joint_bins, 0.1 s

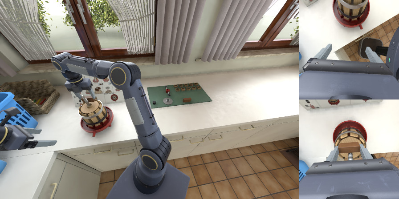R joints 0 35 11 60 -26 89 60, 563 -242 234, 0 0 -100, -77 -64 0, 65. L joints -10 35 16 76 -6 67 -61, 523 13 217, 3 -42 -91, -100 -8 0, 110. Torso joints 583. Base. Head -59 46. Camera 15 -70 664, 36 -59 -72, -86 -52 0

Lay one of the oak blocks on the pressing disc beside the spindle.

128 128 128 128 128 128 128 127 128 128 128 128 128 128 128 255 128 128 128 128 128 128
